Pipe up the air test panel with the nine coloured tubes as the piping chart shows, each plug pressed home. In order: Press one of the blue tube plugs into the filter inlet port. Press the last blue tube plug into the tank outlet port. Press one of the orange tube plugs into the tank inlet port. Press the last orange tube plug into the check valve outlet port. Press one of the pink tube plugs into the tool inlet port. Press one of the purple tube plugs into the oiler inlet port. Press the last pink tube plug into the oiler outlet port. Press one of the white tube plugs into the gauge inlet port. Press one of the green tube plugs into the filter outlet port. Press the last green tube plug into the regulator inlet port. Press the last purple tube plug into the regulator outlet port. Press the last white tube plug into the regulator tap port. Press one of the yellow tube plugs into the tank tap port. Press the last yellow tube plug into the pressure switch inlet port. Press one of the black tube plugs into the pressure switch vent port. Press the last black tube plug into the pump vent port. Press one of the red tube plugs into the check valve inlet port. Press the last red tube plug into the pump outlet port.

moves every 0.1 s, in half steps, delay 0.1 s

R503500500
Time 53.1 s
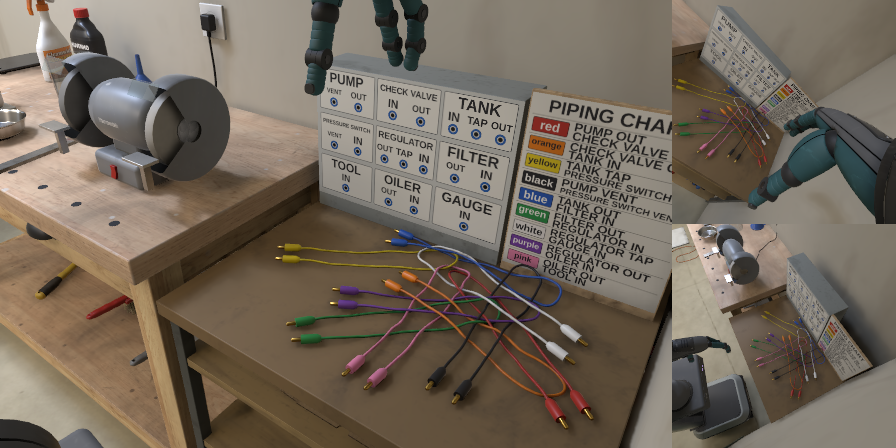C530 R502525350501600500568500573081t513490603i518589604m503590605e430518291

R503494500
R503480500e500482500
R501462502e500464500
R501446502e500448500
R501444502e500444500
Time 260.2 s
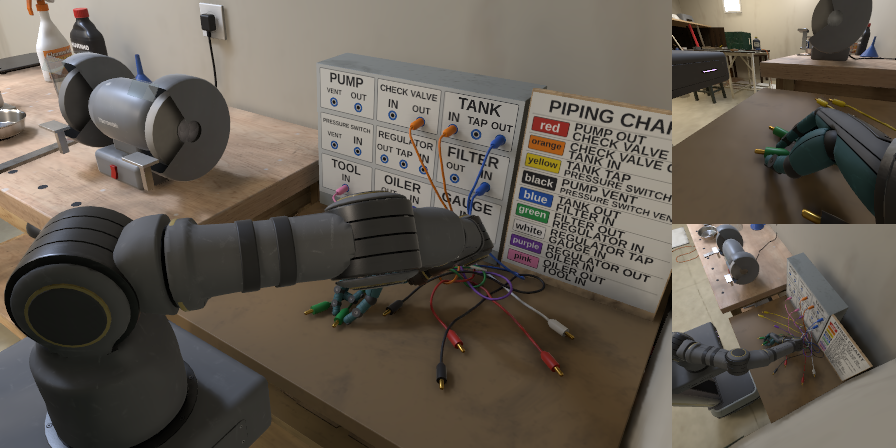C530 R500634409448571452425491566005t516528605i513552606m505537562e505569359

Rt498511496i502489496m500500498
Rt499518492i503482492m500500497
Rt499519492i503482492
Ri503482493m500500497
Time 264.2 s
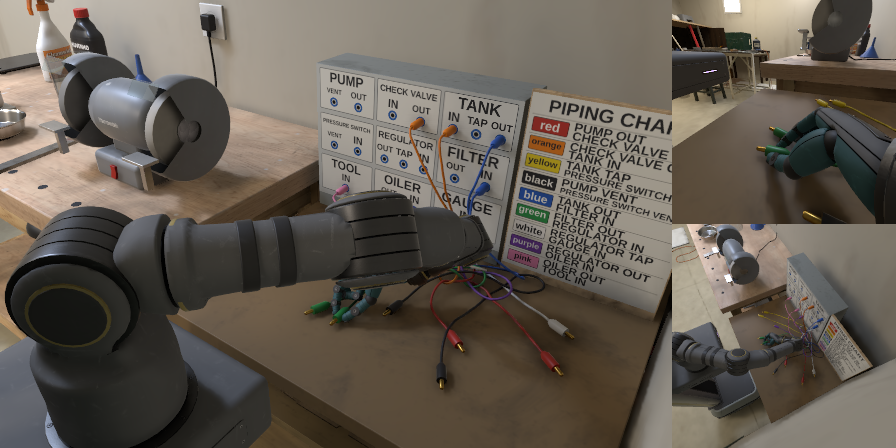C530 R499633409448571452425490566002t516530603i516551605m506538552e505569359

R502472503t499505499i499493498
R506472506t500506498i500493498
R506478506t501507498
Rt502509498i501492498
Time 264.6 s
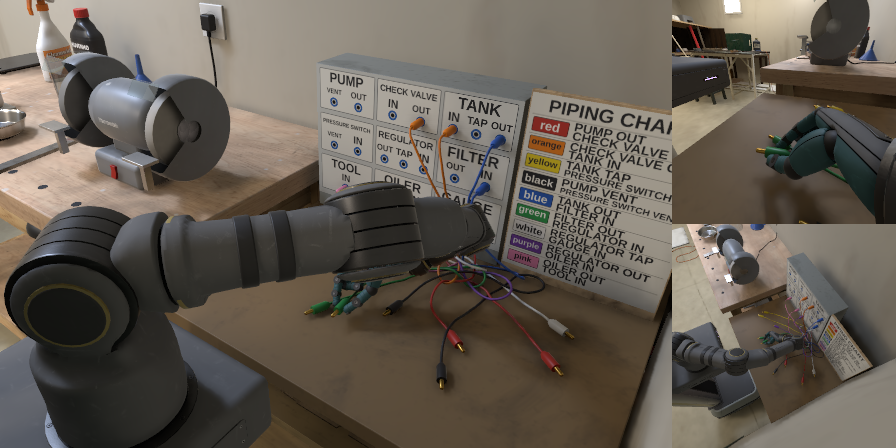C530 R500629409448571452425490566003t515529604i513551605m506538552e505566359

R501496502
hold
hold
R501488502t500509497i501491497
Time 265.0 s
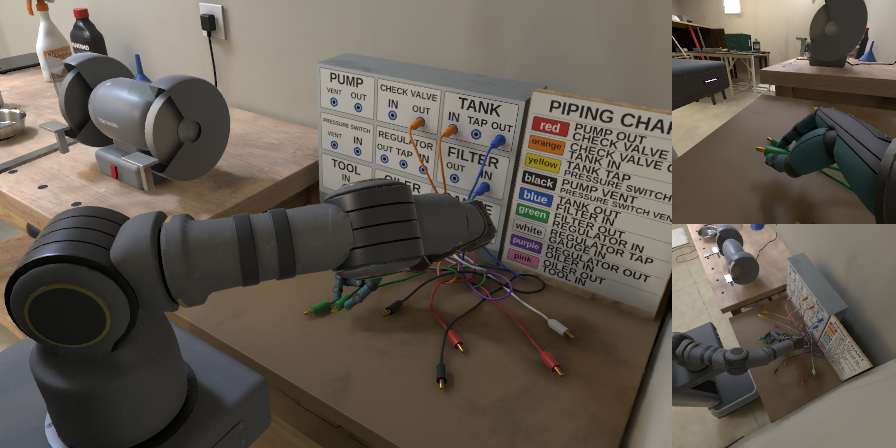C530 R500628410448571452425490566003t516529604i513551605m506538552e505566359

R505476504500506500500
R516454514500518500500
R527438523499534498500
R540422536499552498500
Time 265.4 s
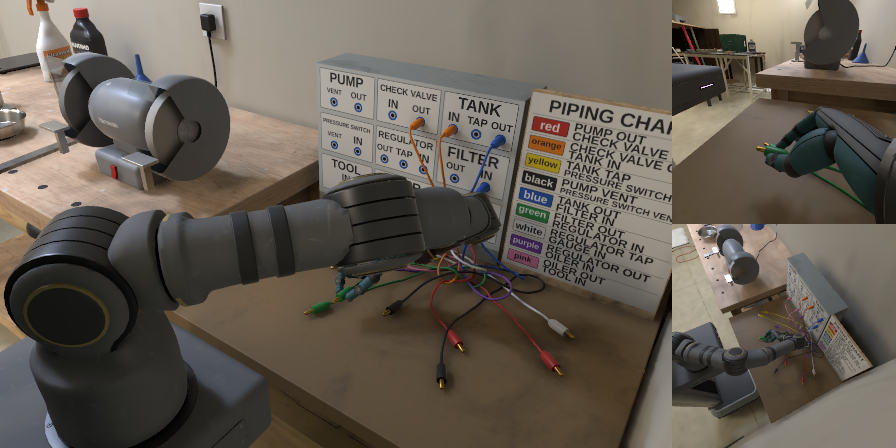C530 R502622412445571456431491572003t516530604i513551605m506538552e505563357

R547418544498568497500
R550418546498578497500t501510497i502490497e495448439
R549424544498584497500t501513496i502487496e491446430
R543432539497584499500t501515495i503485495
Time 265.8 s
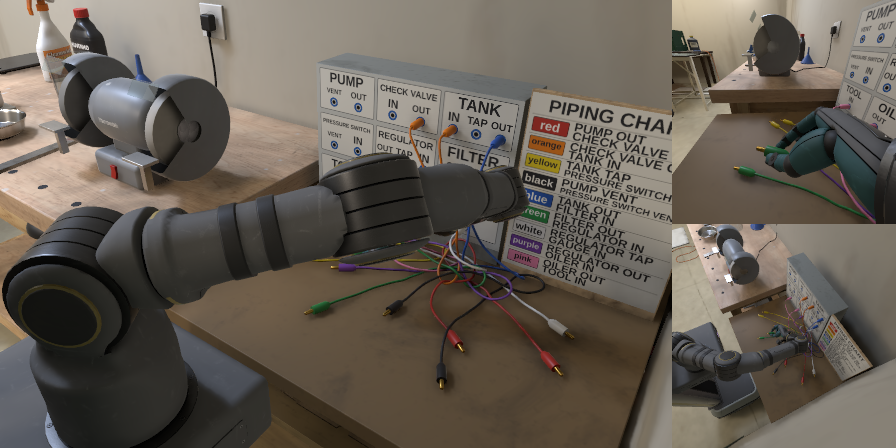C530 R509608420433572481466493594002t517530604i513551605m506538552e505554348

R539438535497586499500t501517493i503483493
R531446530497586499500t501519492i503481492
R524452527497586499500t501521491i503479491
R515460524497586499500
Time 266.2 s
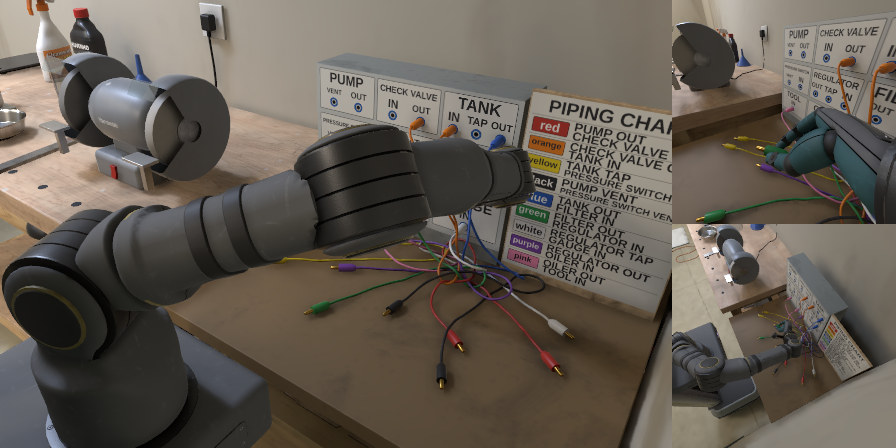C530 R515599427432572514515495599001t517531604i513550605m506538552e500542336

R509466522497586499500
R506472520497586499500i504480491
R503476519497586499500
R497480518498584501500
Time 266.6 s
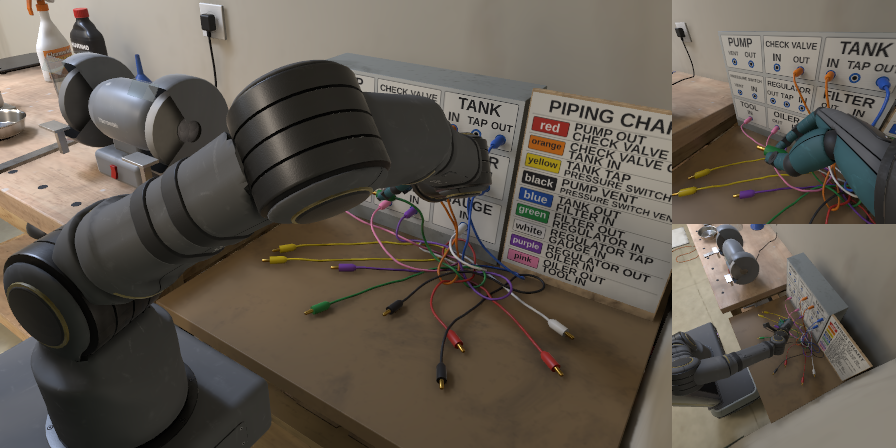C530 R517593432447573544561496579001t518530604i513550605m506538552e490529329

R495482518498584501500
R492486517498584501500
R490488518496586500500
R489492516496586500500
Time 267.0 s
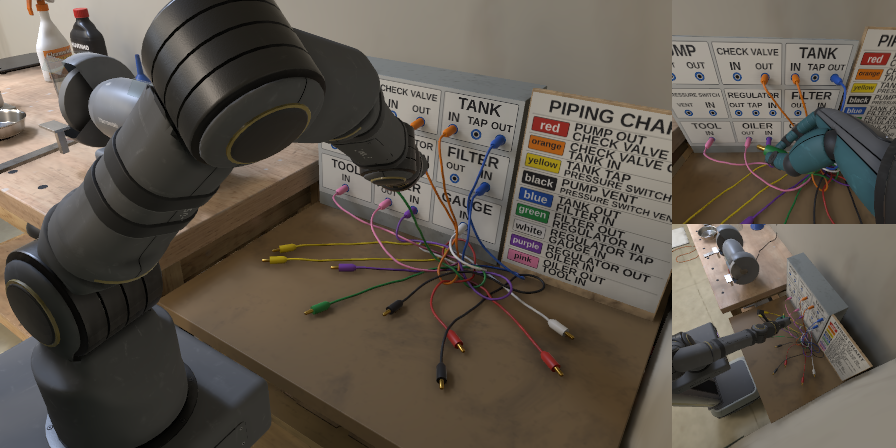C530 R517590435474573563591498540001t518530604i513550605m506538552e479518332

R490494518498586501500
R496502524500586500500e457470593
R502510529500584500500e506502588
R509526537498584501500e553536592
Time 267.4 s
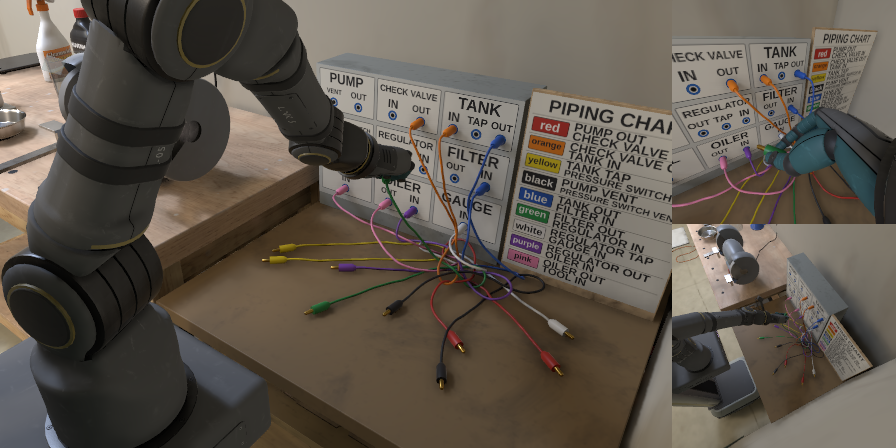C530 R517590439507573568600499491001t518531604i513550605m506538552e470512347

R518540543497582502500e577562603
R525546551497574502500e575578611
R531542556497562502500e560582609
R539532554498542501500
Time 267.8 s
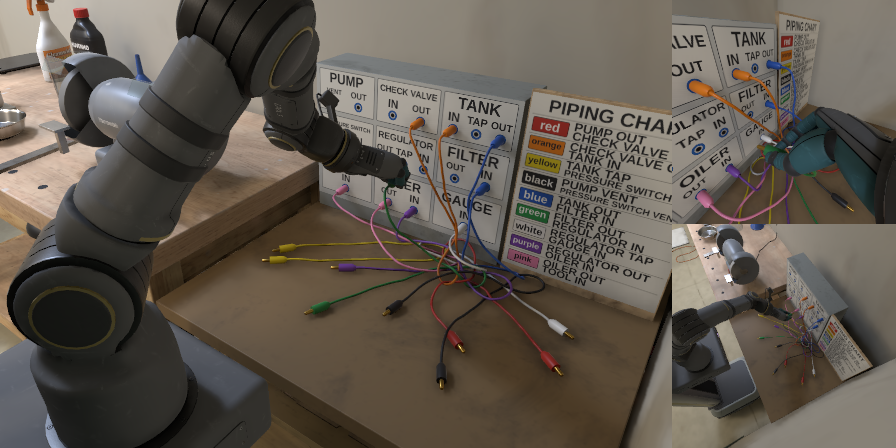C530 R521596446534574558586500450001t518531604i513550605m506538552e482523364

R546520547498526501500
R554510525
R556504502t498520491
R556500484
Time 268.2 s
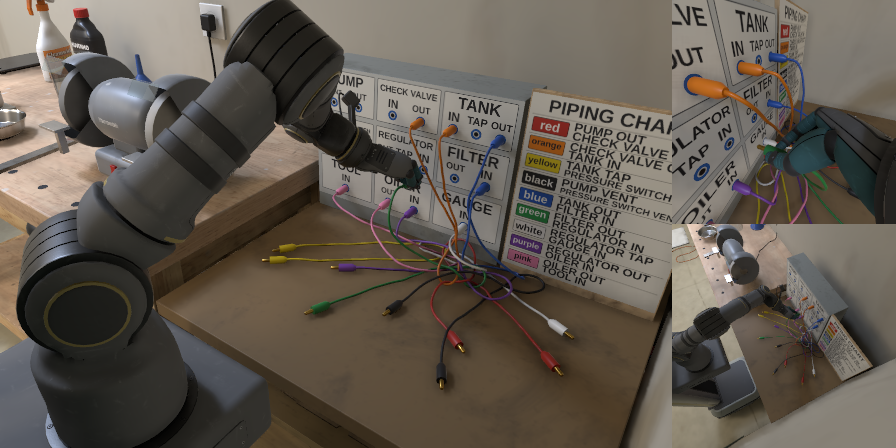C530 R530599452540575553580500440001t518531604i513550605m506538552e486530371

R556500472t497514494i502486494
R549498473t496508497i501492497
R542498480t496509497i502490497
R531498492
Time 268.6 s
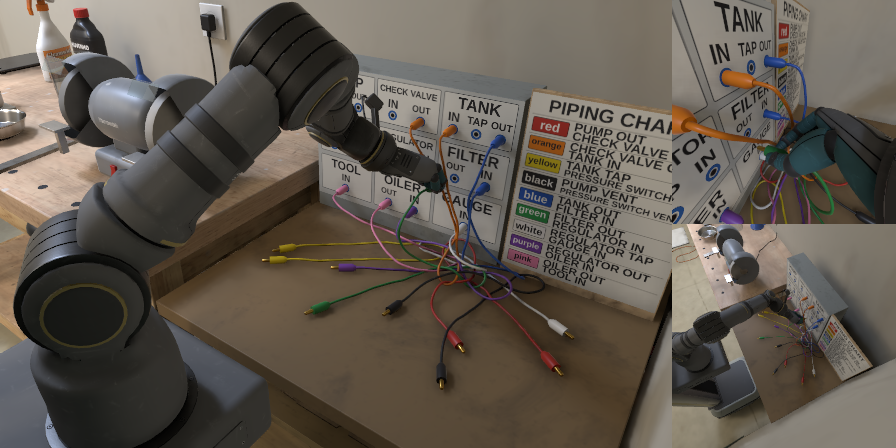C530 R538599448540574554580500440002t516530604i513551605m506538552e487530368

R519500500
R511500502
hold
hold
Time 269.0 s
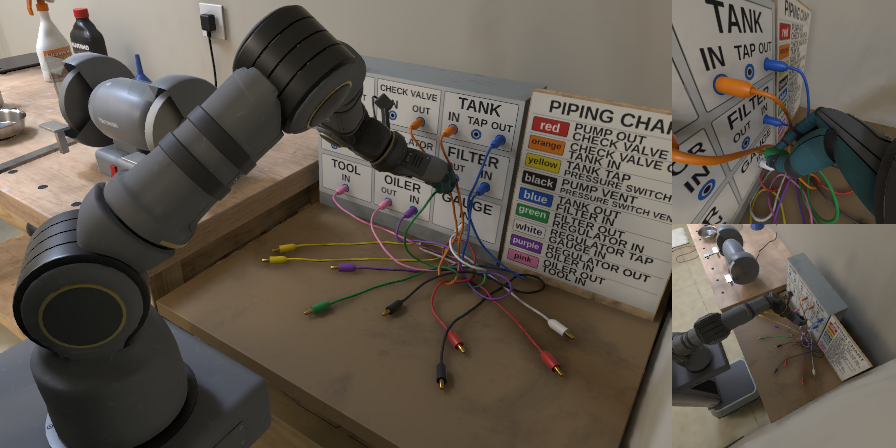C530 R541599448540574554580500440003t514529604i514550605m506538552e488531368

hold
R501500502505508497500
R502502506507516493500
R503502508511522491500
R503502508511522491500
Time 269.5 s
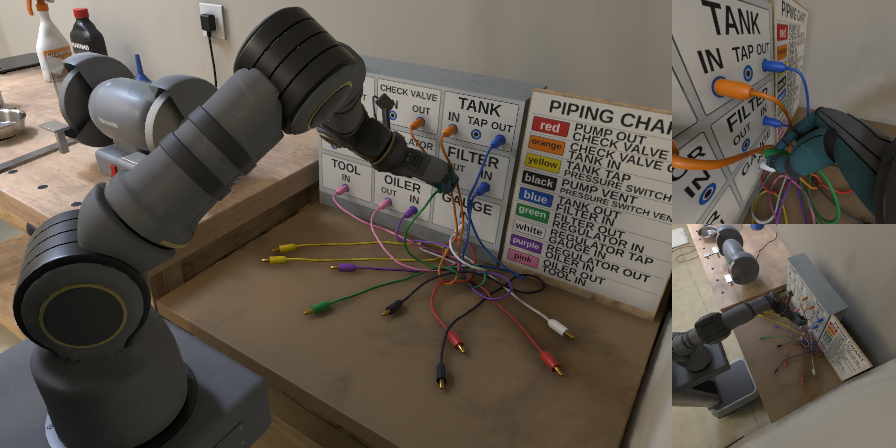C530 R541599448543573554578500437003t514529604i514550605m506538552e488531369

R503500505509516492500
hold
hold
hold
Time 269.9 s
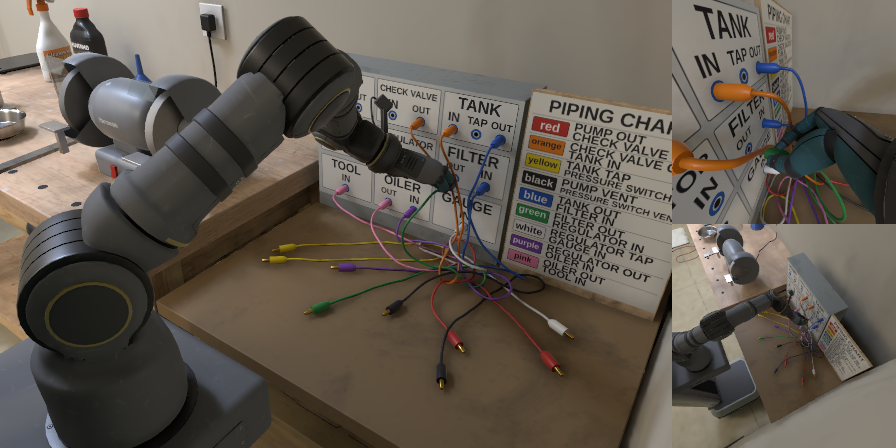C530 R541599449552567553571500430003t514529604i514550605m506538552e488534373

hold
hold
hold
R501502497
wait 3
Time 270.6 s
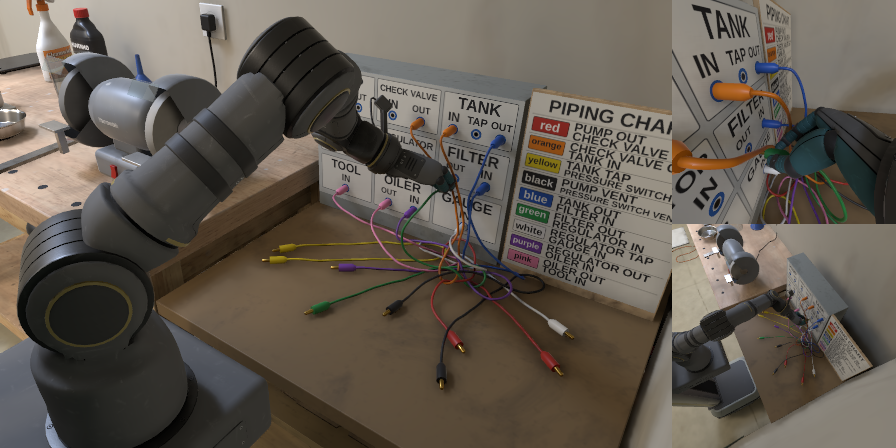C530 R541599449552567553571500430003t514529604i514550605m506538552e488534373

R507498507498500501500
R513498513
R514498515
R510498512
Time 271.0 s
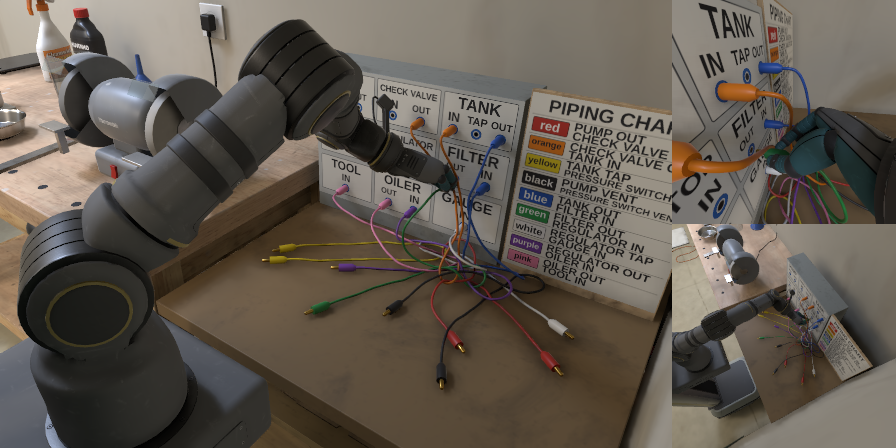C530 R543599451552568552571500429003t514529604i514550605m506538552e488535374

R509500506
R507502503
R507502503
R506498506
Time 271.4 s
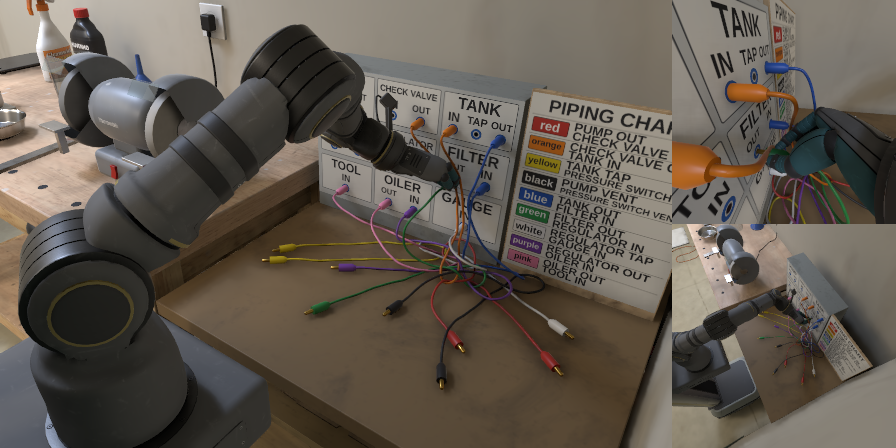C530 R544599452552568552571500430003t514529604i514550605m506538552e488536375

R506498506t500513496i501488496
Rt501516495i502486495
Rt502518493i503484493
Rt502520492i503482492
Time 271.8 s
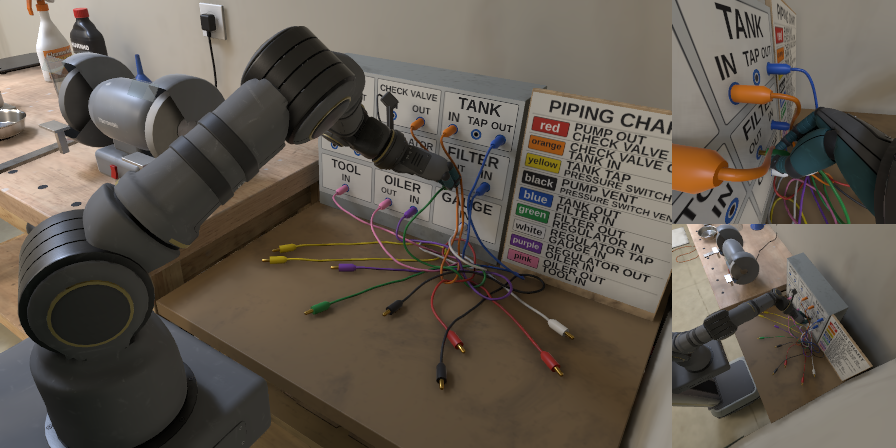C530 R544599452552568552571500429002t513529604i514550605m506538552e488536375

Rt503522491i504479491
Rt503523490i504479490
hold
R502500503500502500500t503525489i504477489
R504500507t504526488i505476488
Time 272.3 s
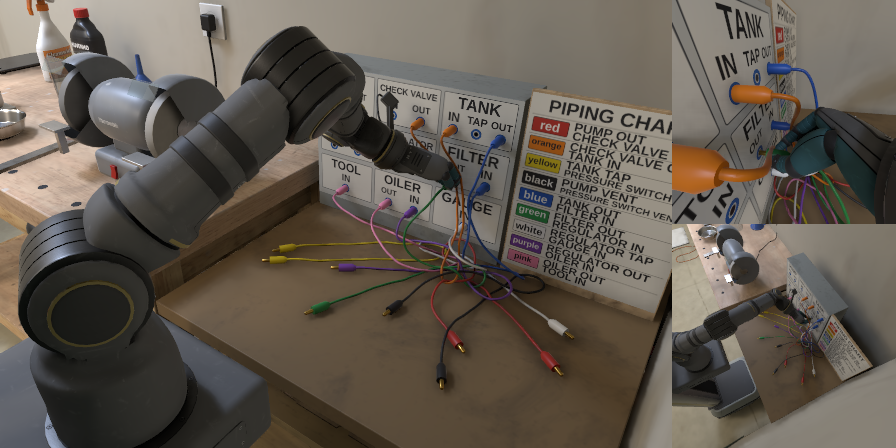C530 R544599452552568552571500429002t512530604i513550605m506538552e488536375

R505500511500506500500
R507500515500508500500
R509500518500512500500
R509502518500514500500
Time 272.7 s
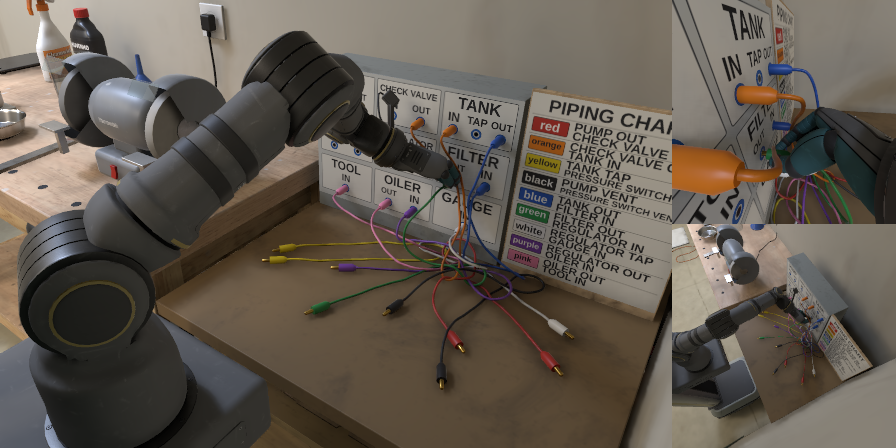C530 R545599453554568549567500426001t511530604i513550605m506538552e488538378

R509500518500512500500
R511502517500510500500
R511502517
hold
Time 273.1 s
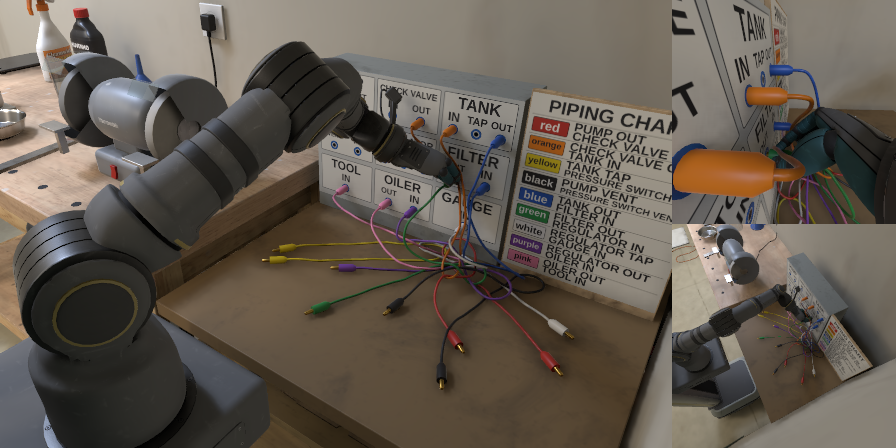C530 R545599455557568545562500422000t508531603i513550605m506538552e487541381

hold
hold
hold
Rt507524489i505475488
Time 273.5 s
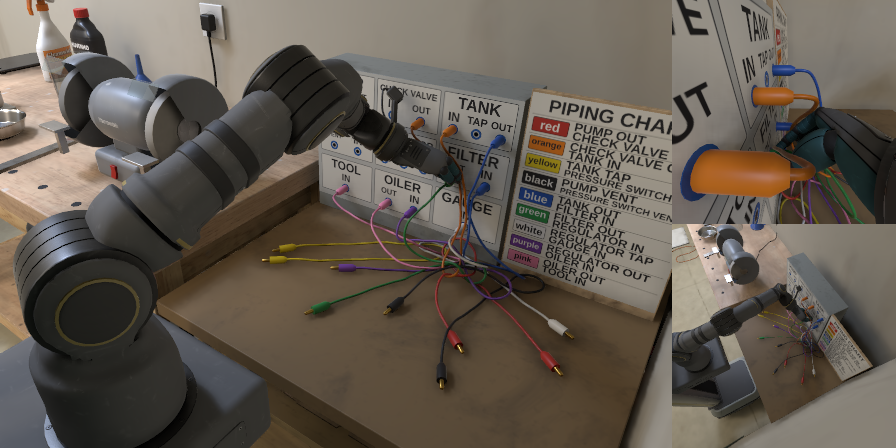C530 R546599455558568545562500421000t508531603i513550605m506538552e487542382

R505504504501492502500t507521491i504478490m500500501
R503504498501486502500t505509497i502489496m500500502e510492479
R500504493500482500500t505497501i500501500m500498506
R496504486500482500500t504493501i499505500m500499509
R484504475500486500500t503494500
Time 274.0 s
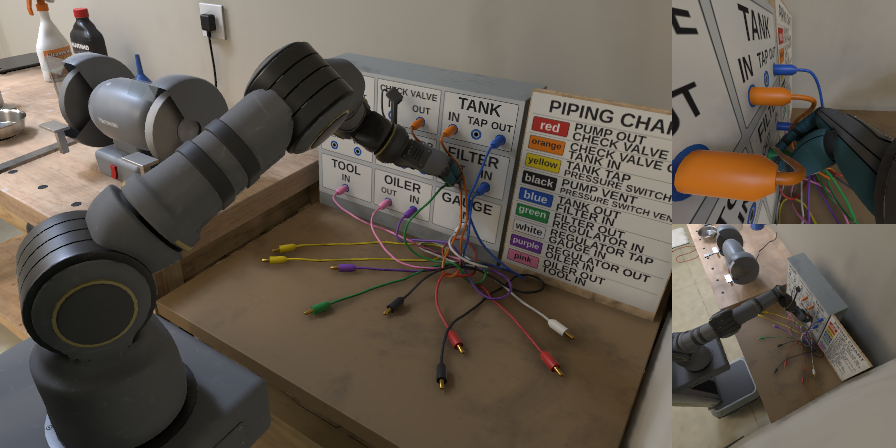C530 R546599455555568549566500425002t510529604i514550605m506537554e488540379

R476504463t502495500i499505500
R480502468t501498500
R488500481t500499500
Rt500501500
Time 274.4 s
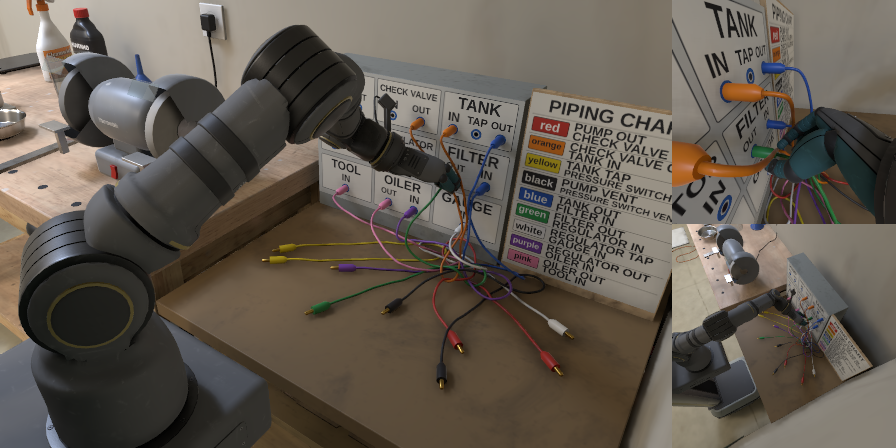C530 R542600450552568552571500429011t513523604i513556605m506537562e488535373

Ri500499500
hold
Rt499495500i500503500
Ri500504500
hold
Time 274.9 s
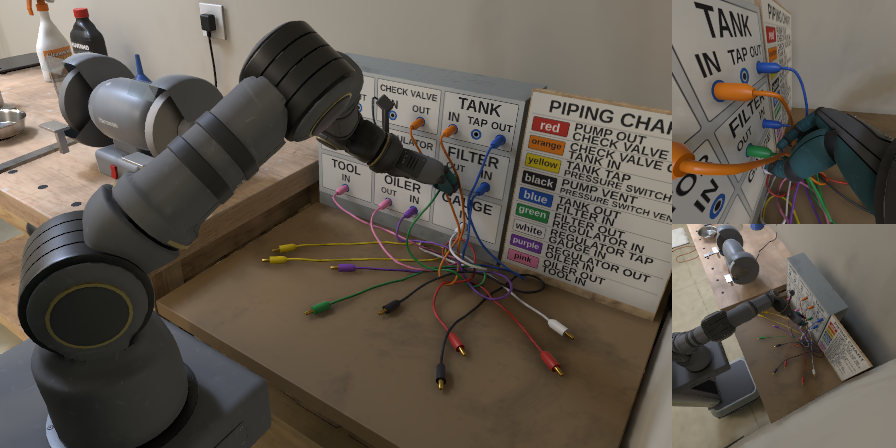C530 R542599449552568552571500429012t513522604i513557605m506537562e488534373

Rt500498500
hold
R498492497
R492482491i500501501
R485464484500498500500
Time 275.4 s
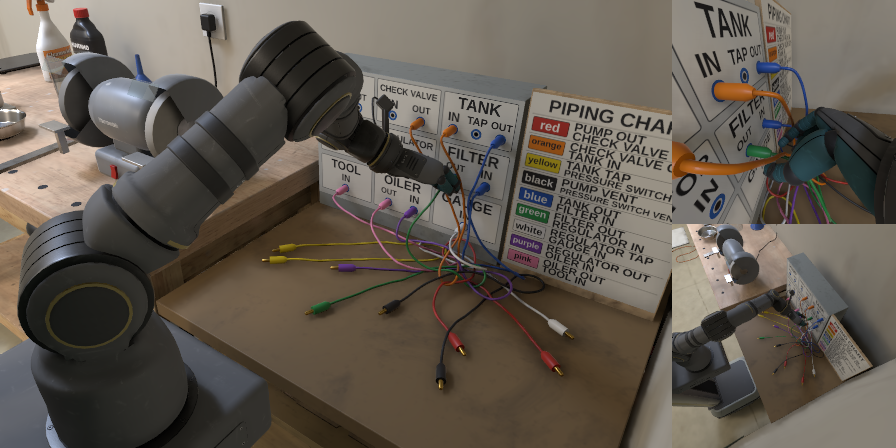C530 R542599449552568552571500429017t513519604i513559605m506537562e488534373

R477448474500492500500
R470436467500480500500
R464430459500464500500
R465434456500446500500i500500499e440414398
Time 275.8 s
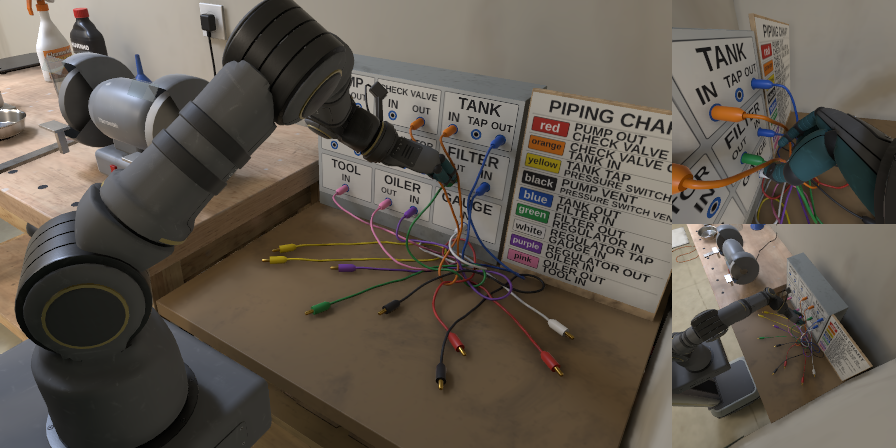C530 R537590445548568555575500434017t513519604i513560606m506537562e483524364

R467442455497430499500e421418394
R473458461497420499500e417434406
R480476468496416498500
R486492478497414499500
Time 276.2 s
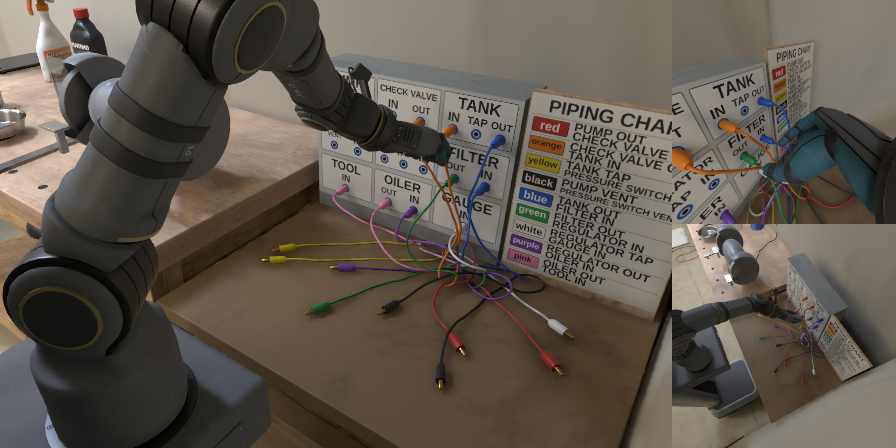C530 R531581438524568569595499468017t513519604i513560605m506537562e470512347

R493504485497414499500
R499512487500414500500
R501514487502414499500
R501514487502414499500
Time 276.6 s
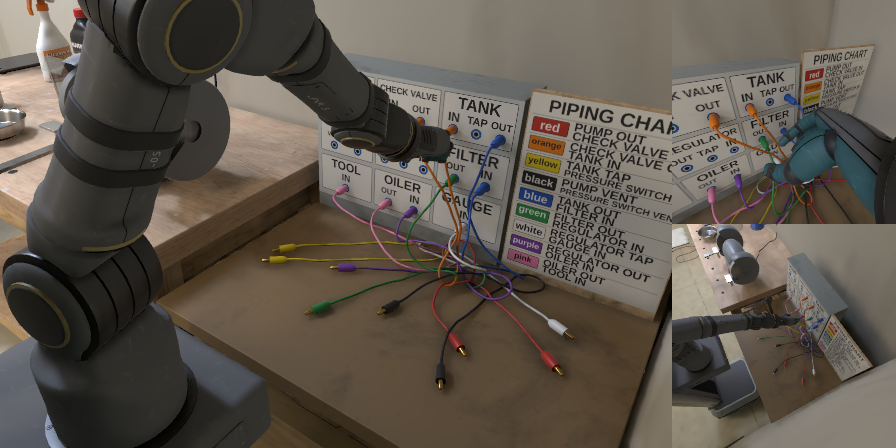C530 R529582436489569571598498518017t513519604i513560605m506537562e475515336

R499516487501412497500
R496522486501414497500e569564482
R492528484503414498500e570568498
R486534485503414498500e570572513
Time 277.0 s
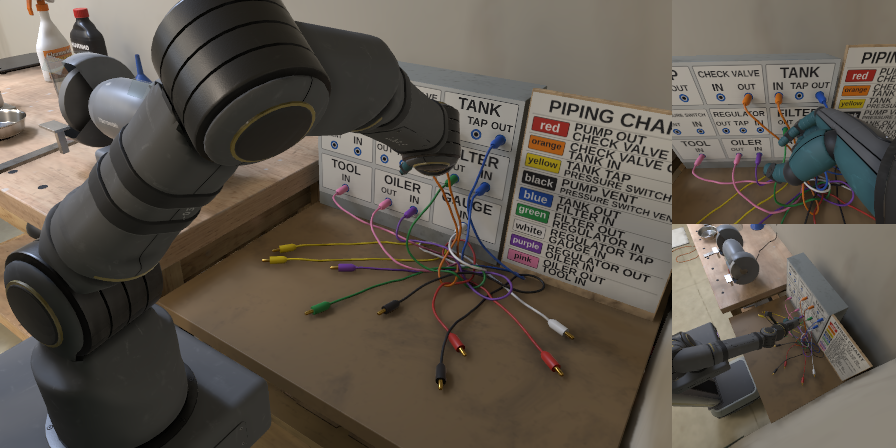C530 R527585433457570557578496563017t513519604i513560605m506537562e487526331

R479540485503414498500
R470546483502414499500
R465552482502414499500
R457560480502414499500
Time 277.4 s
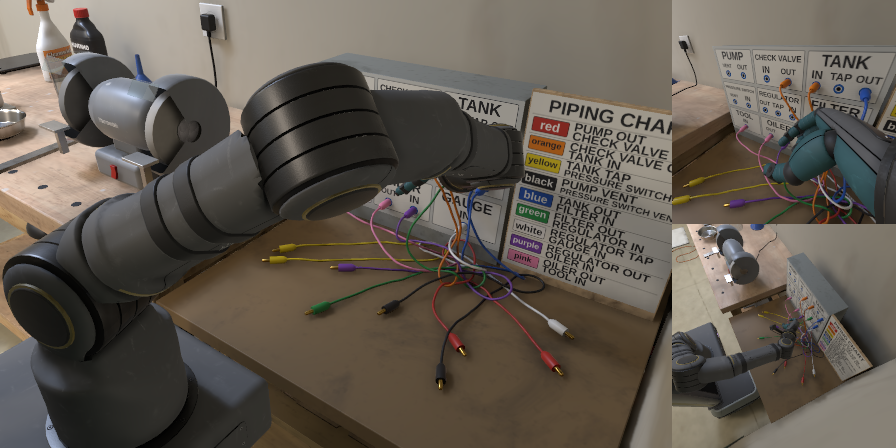C530 R522591430435570531537494593017t513519604i513560605m506537562e498538336

R447568477502416499500
R438578473503416501500
R432586472504418500500
R435592475504422500500
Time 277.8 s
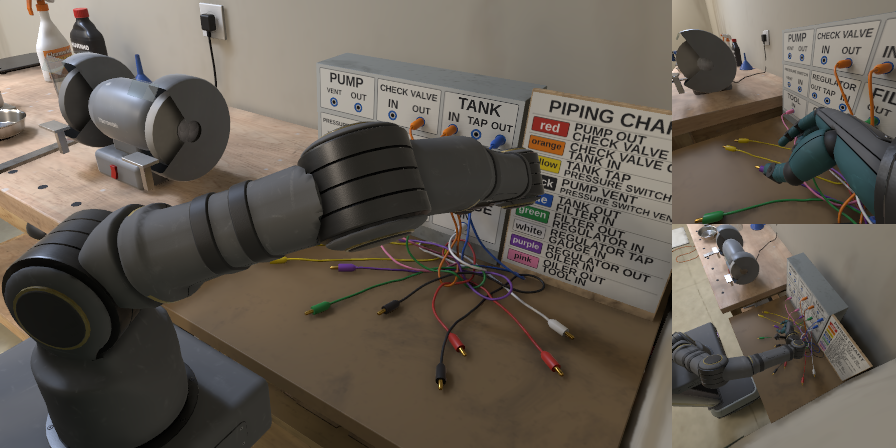C530 R513603424428570497488492599017t513519604i513560605m506537562e504551346

R442592480504432500500
R456580487502448499500
R471560492500464500500
R486536497500480500500
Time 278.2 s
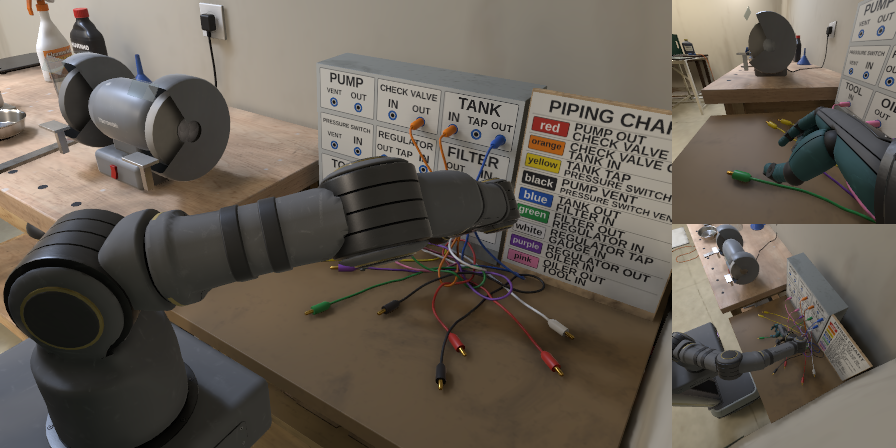C530 R504618420435570472453490587017t513519604i513560605m506537562e505560355

R494516499
hold
hold
hold
hold
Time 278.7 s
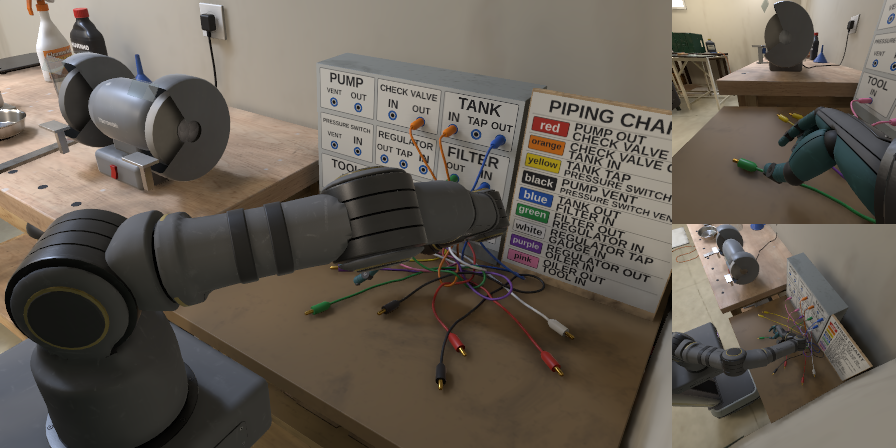C530 R503622420436570468447490584017t513519604i513560605m506537562e505562357

hold
R499498503
hold
hold
R500498500
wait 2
R492506495
R484514489
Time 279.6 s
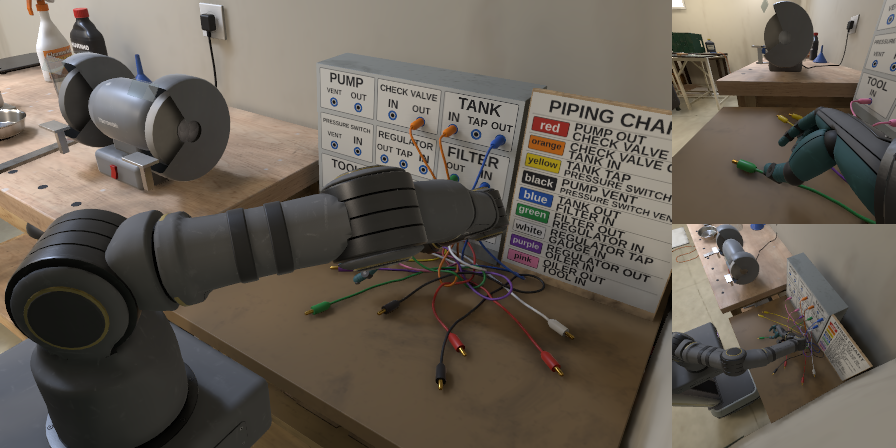C530 R503621420436570468447490584017t513519604i513560605m506537562e505562357

R471528480500502500500
R461540475500504500500
R455546474
R458546475
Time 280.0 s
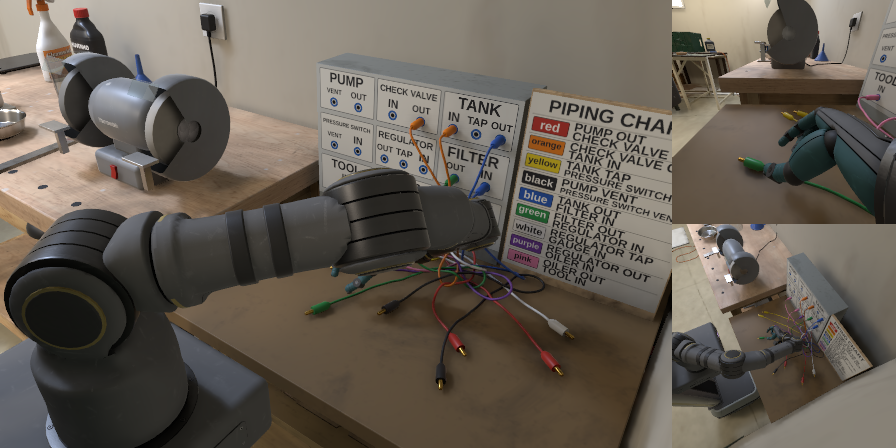C530 R499625417436570469448490585017t513519604i513560605m506537562e505561353

R468538480500502500500
R476532484
R485522491
R490516495
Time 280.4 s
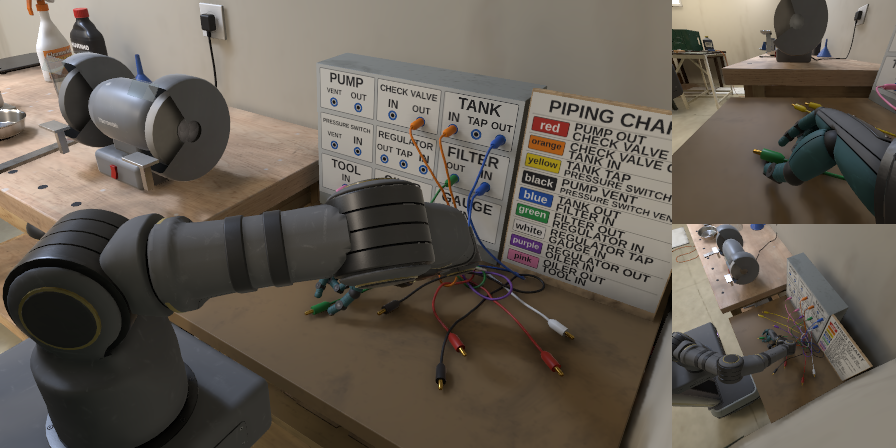C530 R492633413435570470449490586017t513519604i513560605m506537562e506562349

hold
hold
Rt497499500
Rt496498500
Rt495498500
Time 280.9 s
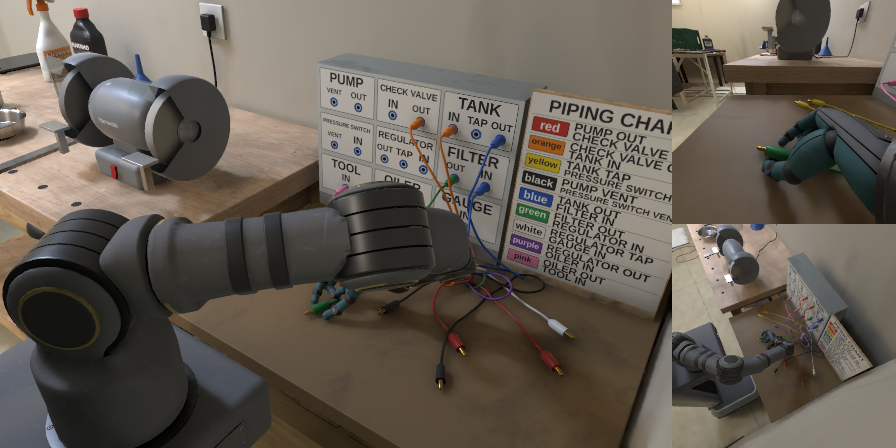C530 R491634413436570470449490586016t516520604i513560605m506537562e506562349

Rt496500500i500499500
Rt497503500i500497500
hold
Ri500497500
Rt497503500i500497500
Ri500497500
Ri500496500
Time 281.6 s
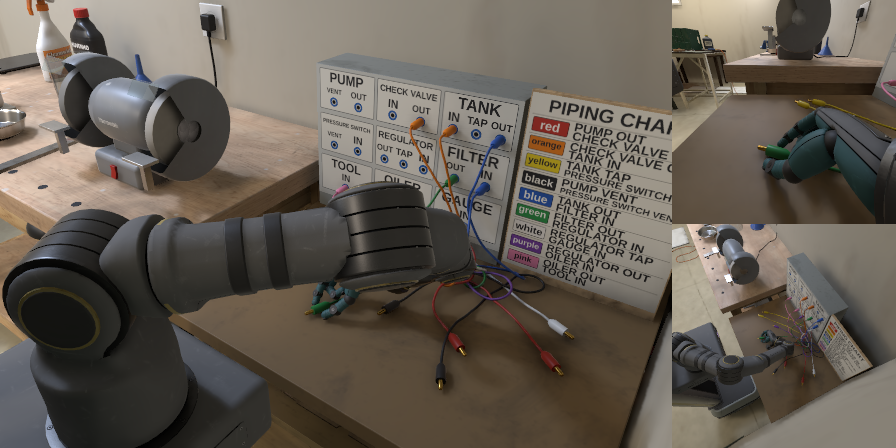C530 R491634413436570470449490586011t516523604i513556605m506537562e506562349

Rt497503500
Rt496503500i500496500
Ri500496500
Rt496503500i500496500
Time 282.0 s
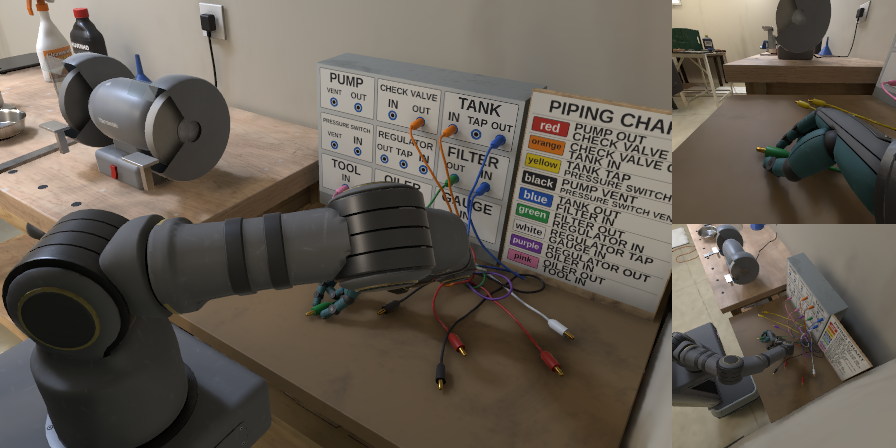C530 R491634413436570470449490586007t517525604i513552605m506537562e506562349

Rt496504500i500496500
Ri500496500
Ri501497499
Rt497510497i502490496m500500498
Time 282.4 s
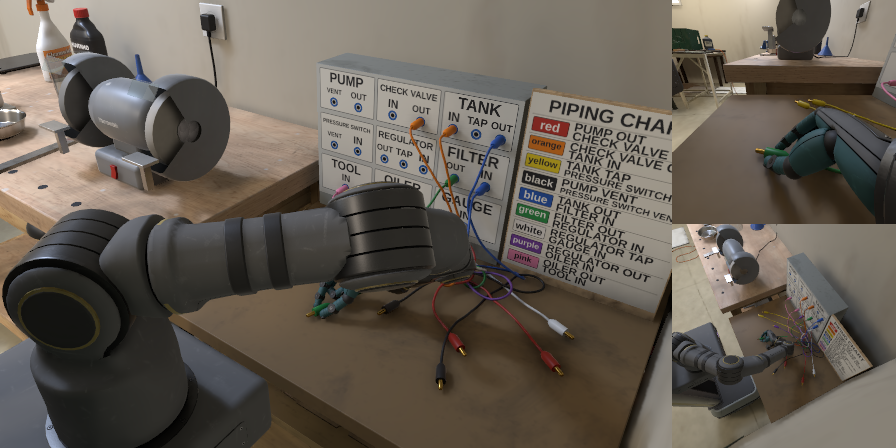C530 R491634413436570470449490586005t517526605i513549606m506537562e506562349

Rt498518493i503483492m500500497
Rt498520492i503482492
Rt498520492i503482492m500500497
hold
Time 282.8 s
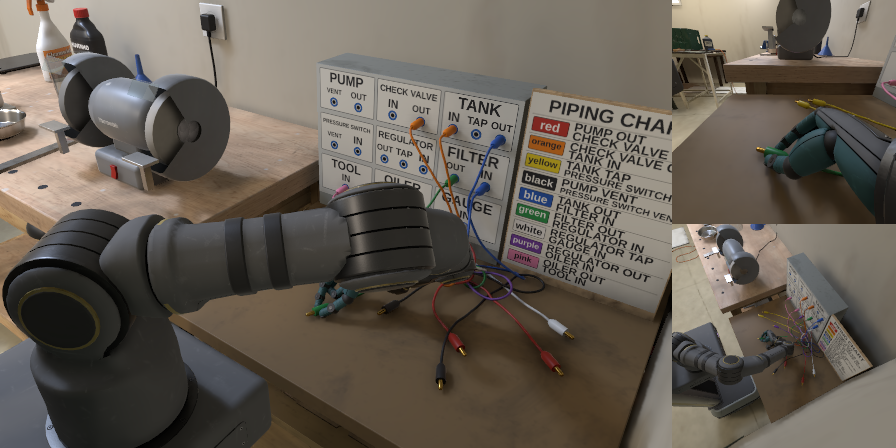C530 R491634413436570470449490586003t517528604i515548605m506537559e506562349

Rm500500497
hold
hold
Rt500519493i499481491m500500498
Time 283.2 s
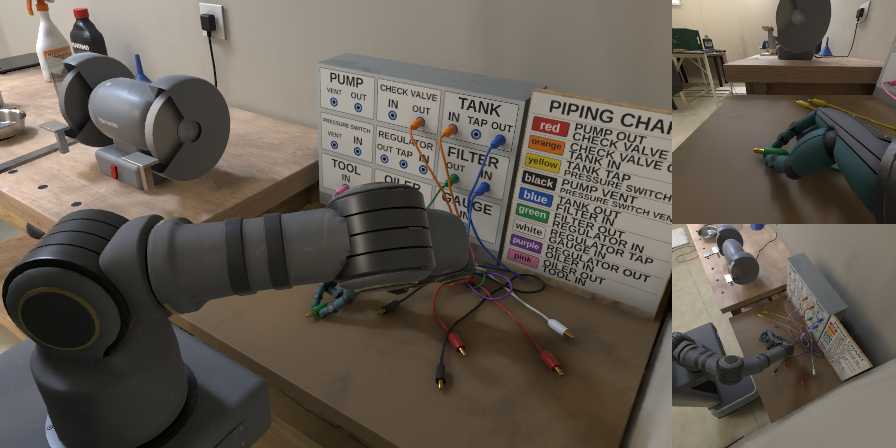C530 R491634413435570470449490586002t517528604i518548605m506537556e506562349

hold
hold
R501496502i503482492m500500498
R503488501
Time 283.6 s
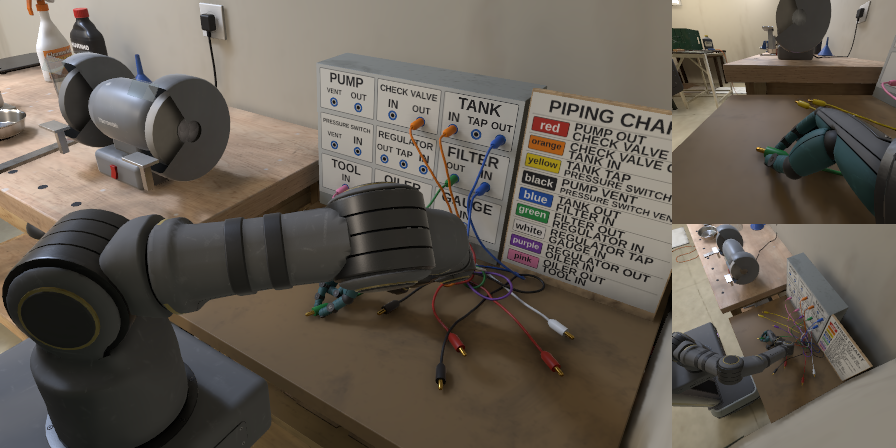C530 R491634413436570470449490586003t517528604i513548605m506537554e506562349

R508468505
R514450510499504498500t499513495i501487495m500501499e497478492
R526430522499514498500t499508498i499492498
R535416532499528498500
